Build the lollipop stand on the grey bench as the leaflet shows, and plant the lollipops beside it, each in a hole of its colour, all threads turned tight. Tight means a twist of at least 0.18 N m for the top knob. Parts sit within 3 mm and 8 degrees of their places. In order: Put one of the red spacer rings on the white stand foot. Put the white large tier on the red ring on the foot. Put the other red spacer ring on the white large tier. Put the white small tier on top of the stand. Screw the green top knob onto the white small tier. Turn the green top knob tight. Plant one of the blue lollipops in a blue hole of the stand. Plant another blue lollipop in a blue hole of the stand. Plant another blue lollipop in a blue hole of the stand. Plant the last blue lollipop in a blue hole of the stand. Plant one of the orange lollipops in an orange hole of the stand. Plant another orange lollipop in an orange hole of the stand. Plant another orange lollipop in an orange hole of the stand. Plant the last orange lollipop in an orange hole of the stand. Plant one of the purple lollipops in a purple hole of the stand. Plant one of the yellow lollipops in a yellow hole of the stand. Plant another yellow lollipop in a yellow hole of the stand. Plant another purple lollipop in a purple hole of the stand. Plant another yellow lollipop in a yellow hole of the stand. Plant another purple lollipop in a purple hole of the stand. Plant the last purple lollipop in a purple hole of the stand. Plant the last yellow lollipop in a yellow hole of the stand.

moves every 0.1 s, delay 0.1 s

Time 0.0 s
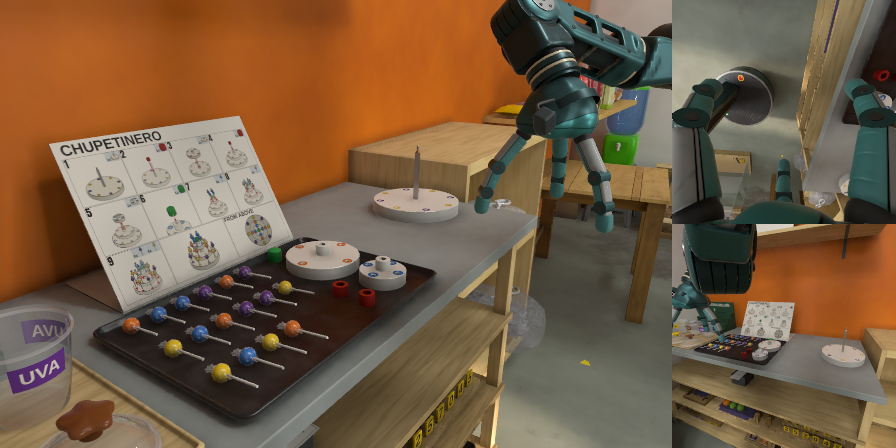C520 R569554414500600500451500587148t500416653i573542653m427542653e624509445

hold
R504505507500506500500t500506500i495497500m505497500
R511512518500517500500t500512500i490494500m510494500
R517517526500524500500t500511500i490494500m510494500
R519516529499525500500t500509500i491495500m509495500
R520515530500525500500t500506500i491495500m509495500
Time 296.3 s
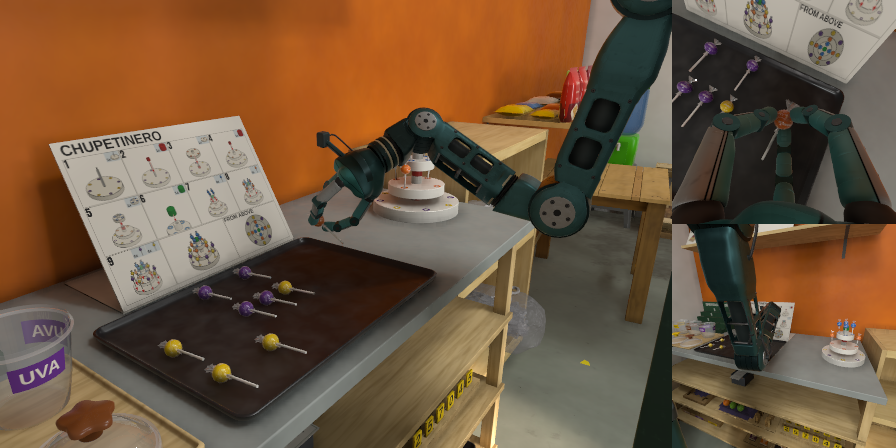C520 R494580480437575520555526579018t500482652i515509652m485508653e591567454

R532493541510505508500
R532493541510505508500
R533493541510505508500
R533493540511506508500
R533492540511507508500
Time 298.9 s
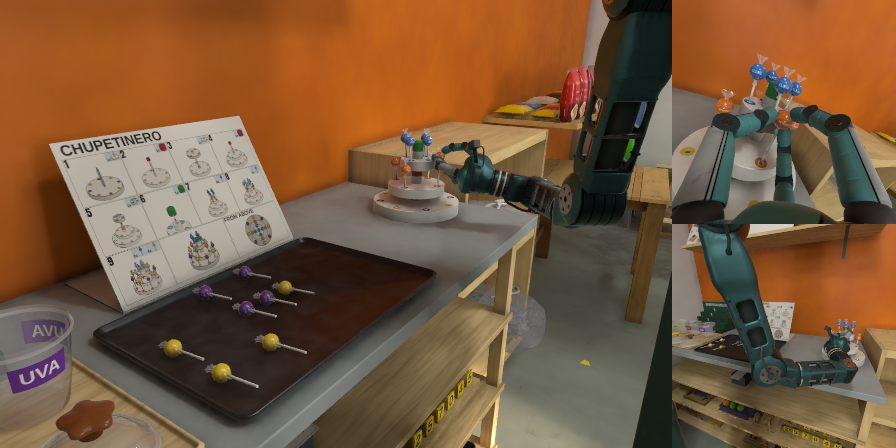C520 R564570565445481582582507557018t500482652i515509652m485508653e609567464

Ri490493495m510493495
R500501501i490493495m510492495
R500503501i490493495m510492495
R500505501i490493495m510492495
R500505501i490492494m510492494
R500505500i490492494m510492494
R500506500i490492494m510492494
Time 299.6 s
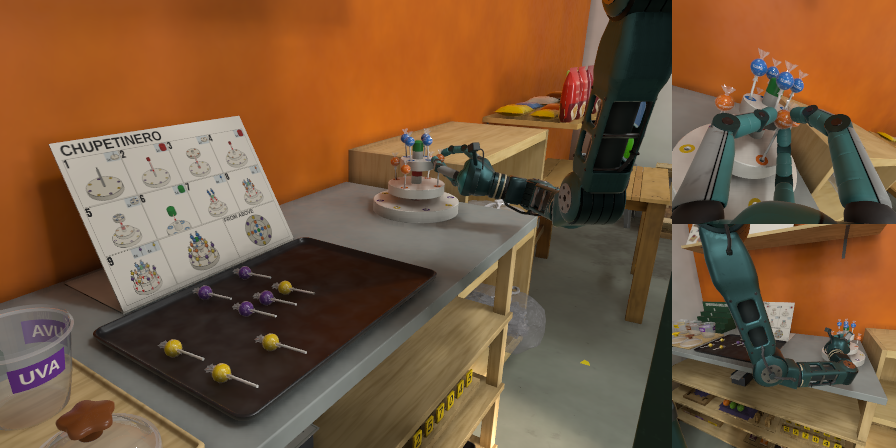C520 R564572565445481582582507557018t500482652i515509652m485508653e609567465

R499506500i490492495m510493495
R499506500i490492495m510493495
R500506500i490492495m510493495
R500504500i490492494m510492495
R500502500i490492494m510492495
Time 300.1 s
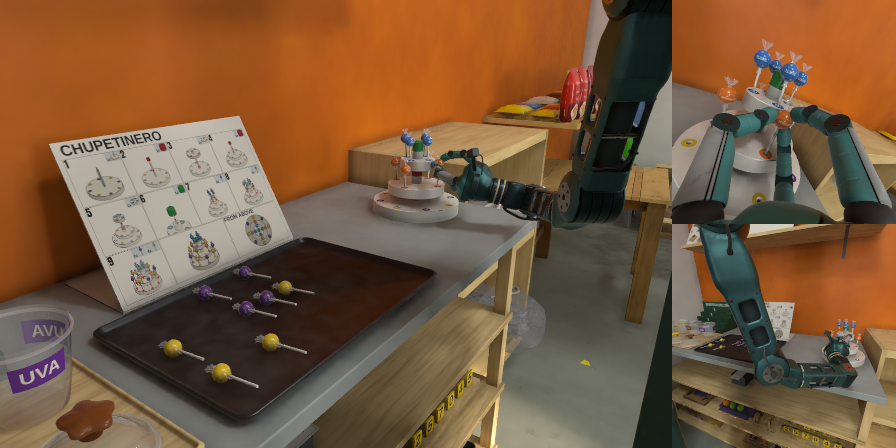C520 R564575565445481582582507557018t500482652i515509653m485508653e609567466

Ri490492494m510492494
Ri490492494m510492494
Ri490492494m510492494
Rt500505498i494496497m506496497
Rt500501500i499500500m501500500
Rt500499500i501500500m499500500
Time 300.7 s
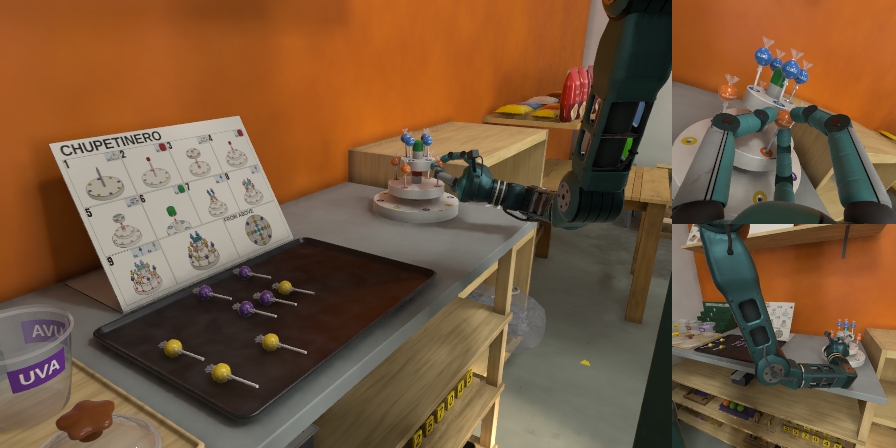C520 R564576565445481582582507557018t500482652i515509653m485508653e609567466

Rt500498500i501501500m499501500
Rt500498499i502501499m498501499
Rt500498500i502501500m498501500
Rt500497500i503502500m497502500
Rt500499500i502501500m498501500
